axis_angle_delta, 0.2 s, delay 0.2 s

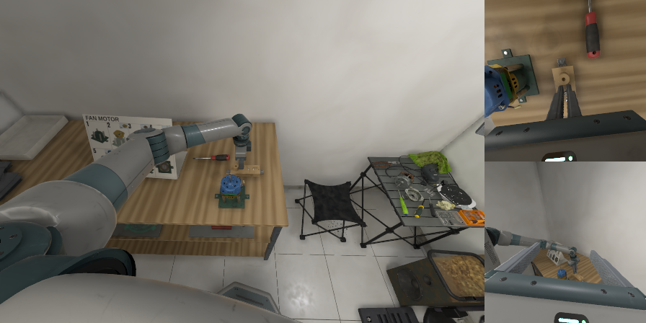R 442 -312 1435, 35 93 -7, 89 -36 -27, 128. L 681 187 905, 0 0 -100, 97 26 0, 8. Base. Head 16 51. Camera 130 20 1644, 61 18 -77, 28 -96 0

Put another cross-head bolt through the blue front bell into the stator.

right position: 0.0 0.0 0.0; rotation: -0.99 -0.08 -0.06 0.1
left position: -1.2 0.5 6.6; rotation: 0.00 0.06 1.00 2.8; gripper: 0.0
head: 0.1 0.0
